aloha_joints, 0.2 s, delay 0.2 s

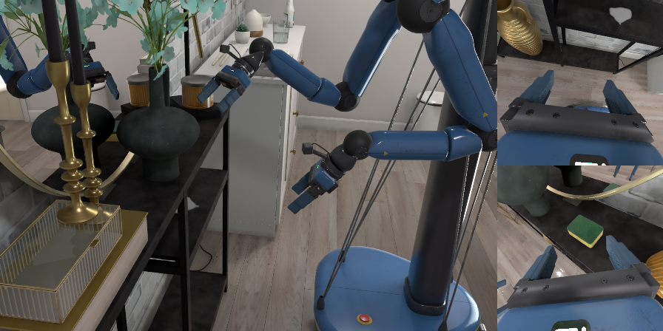R joints -18 15 110 24 -76 156, 597 40 919, 56 59 -59, 72 -69 0, 94. L joints 10 -42 131 10 -50 165, 325 226 731, 64 -3 -76, -3 -100 1, 94. Torso joints 573. Camera 290 1423 1394, 12 -89 -43, -99 -15 3
[0.166, -0.732, 2.290, 0.177, -0.877, 2.885, 1.00, -0.309, 0.264, 1.923, 0.411, -1.327, 2.730, 1.00, 0.573]

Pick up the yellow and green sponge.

[0.167, -0.735, 2.312, 0.174, -0.895, 2.889, 1.00, -0.308, 0.329, 1.984, 0.402, -1.442, 2.780, 1.00, 0.530]
